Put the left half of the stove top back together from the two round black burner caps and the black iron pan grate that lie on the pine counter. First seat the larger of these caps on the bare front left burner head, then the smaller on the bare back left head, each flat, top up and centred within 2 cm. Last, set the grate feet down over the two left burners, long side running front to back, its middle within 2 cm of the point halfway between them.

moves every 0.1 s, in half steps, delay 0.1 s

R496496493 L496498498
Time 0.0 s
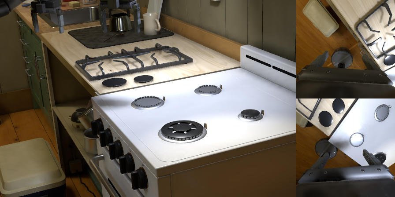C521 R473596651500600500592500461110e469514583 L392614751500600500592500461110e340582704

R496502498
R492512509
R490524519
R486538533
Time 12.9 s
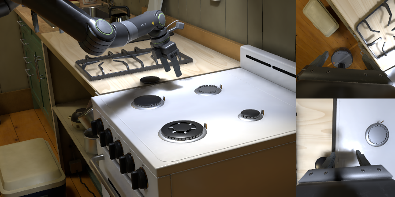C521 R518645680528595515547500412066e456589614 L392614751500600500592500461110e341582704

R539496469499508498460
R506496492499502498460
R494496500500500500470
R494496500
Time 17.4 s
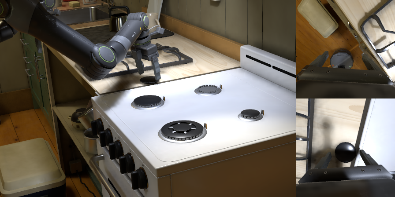C521 R494653697513598511562500421093e454613626 L392636751500600500592500461110e341604704

R497514500
R499506498
hold
hold
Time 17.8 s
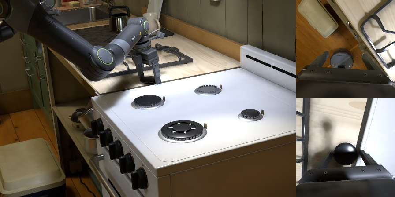C521 R494655697514598511562500421093e453614626 L392636751500600500592500461110e340604704

R496498498500500500460
R496498498500500500460
R497498500500500500460
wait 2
R496498498500500500460
R497498497500500500490
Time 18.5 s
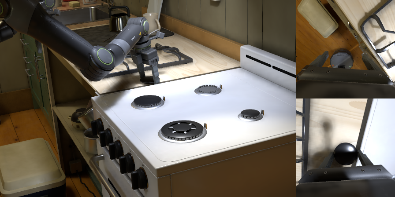C521 R494655697514598511562500421076e453614627 L392636751500600500592500461110e341604704

R499498498500500500490
R499496498500500500490
R497482500
R500464497
R520452483500502500500
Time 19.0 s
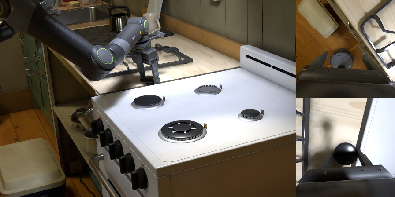C521 R494654697513599511562500421075e453613627 L392637751500600500592500461110e341604704

R539450466500506500500
R560466454500510500500
R574488445500512500500
R580496442502512499500
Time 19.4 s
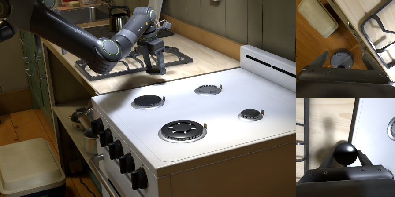C521 R505645689514599510557500418075e462604620 L392636751500600500592500461110e341604704

R581494441500510497500
R578494441499510498500
R577494442500512500500
R578494441502512499500
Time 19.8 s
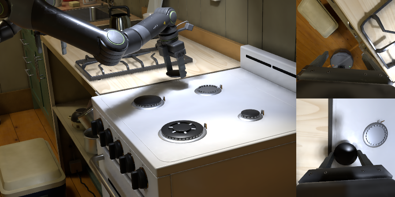C521 R521645678514599509551500414075e466598616 L392636751500600500592500461110e340604704

R578494441500512497500
R572496446499512498500
R562500452499510498500
R539510469
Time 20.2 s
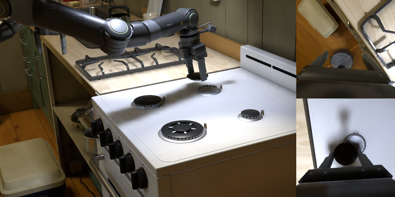C521 R539645665515599508543500410075e470590618 L392636751500600500592500461110e340604704

R517518483499502498500
R502514493
R496506498
R493500498
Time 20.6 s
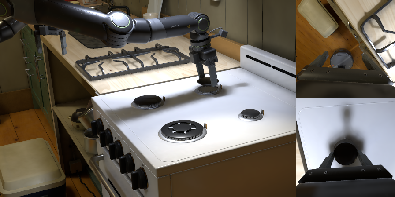C521 R545648661516599507541500409075e471587624 L392637751500600500592500461110e340604704

R493498498
hold
hold
hold
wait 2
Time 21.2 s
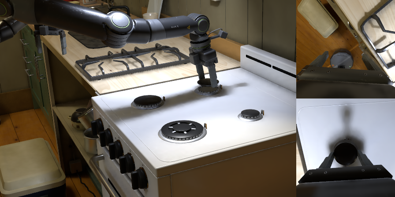C521 R545649661516599507541500409075e470587624 L392637751500600500592500461110e340604704

R492494497
hold
R492494497
hold
hold
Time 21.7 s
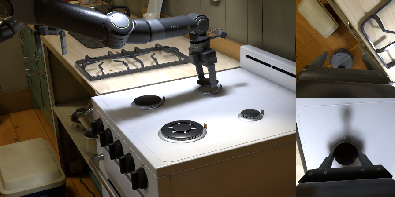C521 R545649661516599506541500409075e470587623 L392637751500600500592500461110e340604704

R496508498
R496518498
R494520500
R493516498
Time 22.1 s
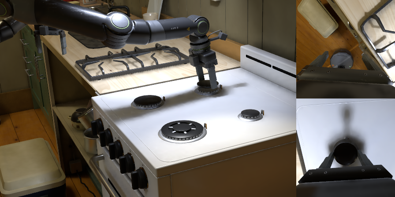C521 R545652661516599507541500409075e470588626 L392637751500600500592500461110e340604704

R493508498
R493502498
R493498498
hold
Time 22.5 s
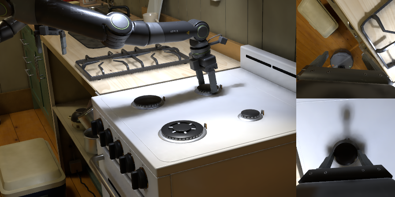C521 R545654661516599506541500409075e470588627 L392636751500600500592500461110e340604704

hold
R495496497500502500520
hold
hold
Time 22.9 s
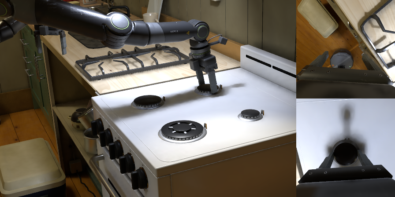C521 R545654661516599506540500408075e470588627 L392637751500600500592500461110e340604704

hold
hold
hold
hold
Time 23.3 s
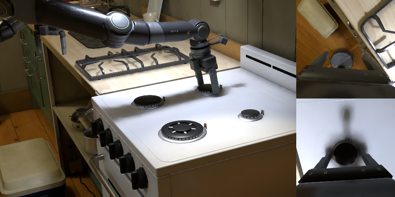C521 R545654661516599506540500408095e470588627 L392637751500600500592500461110e340604704

hold
R492486497
R492468497 L496498498
R488448505502500499500 L494498500
R479430515503500497500 L493498501
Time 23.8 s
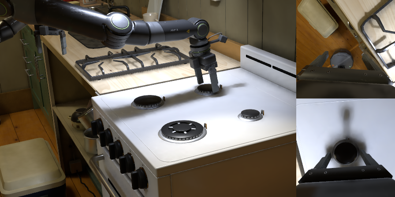C521 R545651661516599506540500408095e470588625 L392637751500600500592500461110e340604704

R461438534503500495500 L493498501
R440466556505500490500 L491498502
R431490573505500488500 L490498503
R427498578504500489500 L490500503
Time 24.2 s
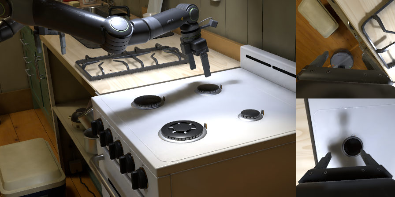C521 R537640669520598509540500408095e470590617 L391636752500600500592500461110e340604704

R427498578505500490500 L490500503
R428498575507500489500 L488498505
R429498574507500489500 L488498505
R428498575507500489500 L488498505
